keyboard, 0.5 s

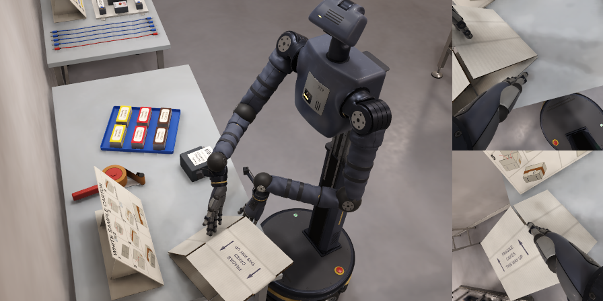R 35 1443 1058, 55 29 -78, -55 83 -9, 28, tips 56 104 74, 27 141 101, 5 153 103, -17 144 98, -40 123 85. L 168 1593 1222, 44 83 34, 69 -55 47, 27, tips 55 -104 75, 26 -140 101, 8 -151 104, -17 -145 98, -40 -123 85. Base. Camera 1648, 1 71 70, 100 -2 0

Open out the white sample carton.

R> a21 r10 w41 k6 e1 j7 middle -1 1 -2 ring 0 1 0 L> d23 r21 w2 i10 q15 j17 middle -5 -10 -9 B 0 0 0.1
